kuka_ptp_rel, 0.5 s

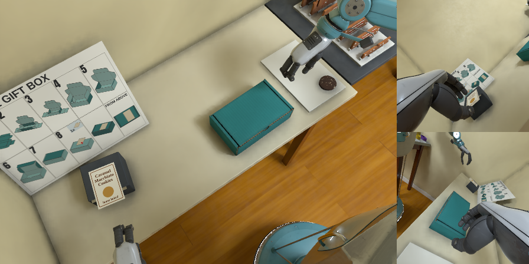R joints 85 39 -74 82 105 -69 -47, 539 -145 154, 0 0 -100, 10 99 0, 30, tips 15 24 124, 21 69 126, 4 69 125. L joints -66 50 57 128 98 -10 -29, 375 461 156, 57 -8 -82, -81 10 -58, 30, tips 15 -24 124, 21 -69 125, 4 -69 125. Torso joints 294. Base. Camera 216 319 900, 38 -16 -91, -50 -86 -6

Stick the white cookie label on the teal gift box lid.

R: PTP_REL {A1 -0.02, A2 0.03, A3 0.02, A4 -0.02, A5 0.03, A6 -0.01, A7 -0.06}
R: GRIP(30.2)
L: PTP_REL {A1 22.40, A2 -6.93, A3 -12.37, A4 -8.27, A5 11.34, A6 -7.83, A7 -22.08}
L: GRIP(30.1)
